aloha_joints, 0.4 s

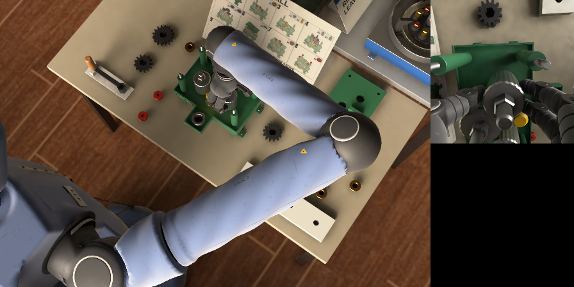R joints 106 31 -119 116 -66 3 -1, 662 -117 927, 0 0 -100, -100 10 0, 44, tips 0 -34 176, 15 33 178, -15 32 178. Torso joints 738. Base. Camera 196 -504 2509, 19 20 -96, 59 -81 -5
[1.843, 0.537, -2.071, 2.031, -1.149, 0.052, -0.024, 0.29, 0.000, -0.034, 0.176, 0.015, 0.033, 0.178, -0.015, 0.032, 0.178, 0.738, 0.000, 0.000, 0.000]

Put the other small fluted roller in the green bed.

[1.830, 0.535, -2.073, 2.025, -1.144, 0.040, -0.028, 0.19, 0.000, -0.010, 0.168, 0.015, 0.014, 0.173, -0.015, 0.014, 0.173, 0.738, 0.000, 0.000, 0.000]
